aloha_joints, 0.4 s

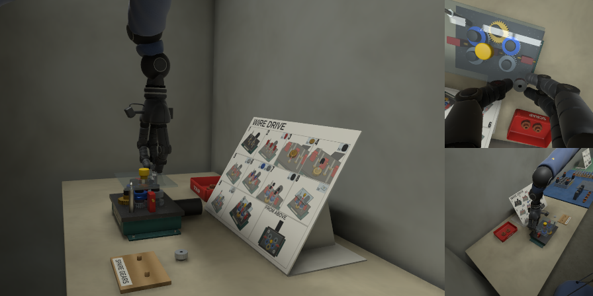R joints 121 26 -115 123 -66 17 85, 616 -62 134, 0 0 -100, -15 99 0, 20, tips 0 -22 176, 15 20 177, -15 20 178. Torso joints 604. Camera 341 -1029 323, 44 89 -14, 90 -44 3
[2.115, 0.459, -2.016, 2.144, -1.160, 0.304, 1.489, 0.13, 0.000, -0.022, 0.176, 0.015, 0.020, 0.177, -0.015, 0.020, 0.178, 0.604]

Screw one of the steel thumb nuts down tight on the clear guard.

[2.136, 0.448, -2.046, 2.140, -1.128, 0.312, 0.722, 0.13, 0.000, -0.022, 0.176, 0.015, 0.021, 0.177, -0.015, 0.020, 0.178, 0.604]
